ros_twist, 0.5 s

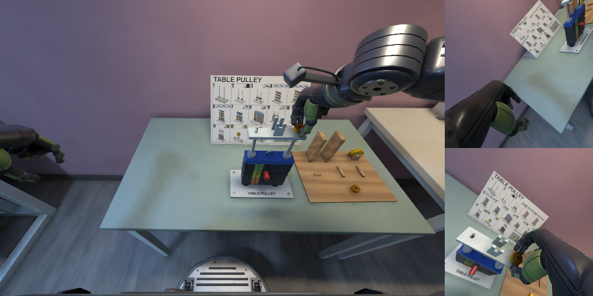R 422 -199 300, -1 0 -100, 100 -8 -1, 29, tips 14 24 124, 24 68 124, 7 67 125, -10 40 59, -22 40 54. L 311 396 277, 0 -1 -100, -90 43 -1, 23, tips 15 -20 125, 15 -74 125, 6 -43 74, -10 -40 66, -21 -39 60. Base. Head 0 49. Camera 98 1 584, 66 0 -75, 0 -100 0

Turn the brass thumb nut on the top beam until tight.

right_twist: {linear: {x: -0.001, y: -0.001, z: 0.001}, angular: {x: 0.01, y: -0.01, z: 1.34}}
right_gripper: {position: 0.022}
right_thumb: {thumb_x: 0.001, thumb_y: 0.012, thumb_z: 0.002}
right_index: {index_x: 0.000, index_y: -0.006, index_z: 0.002}
right_middle: {middle_x: 0.000, middle_y: -0.010, middle_z: 0.001}
right_ring: {ring_x: 0.000, ring_y: 0.000, ring_z: 0.014}
right_little: {little_x: 0.002, little_y: -0.002, little_z: 0.011}
left_twist: {linear: {x: 0.000, y: 0.000, z: 0.000}, angular: {x: 0.00, y: 0.00, z: 0.00}}
left_gripper: {position: 0.023}
left_thumb: {thumb_x: 0.000, thumb_y: 0.000, thumb_z: 0.000}
left_index: {index_x: 0.000, index_y: 0.000, index_z: 0.000}
left_middle: {middle_x: 0.000, middle_y: 0.000, middle_z: 0.000}
left_ring: {ring_x: 0.000, ring_y: 0.000, ring_z: 0.000}
left_little: {little_x: 0.000, little_y: 0.000, little_z: 0.000}
cmd_vel: {linear: {x: 0.000, y: 0.000}, angular: {z: 0.000}}
head: {pan: 0.00, tilt: 0.00}
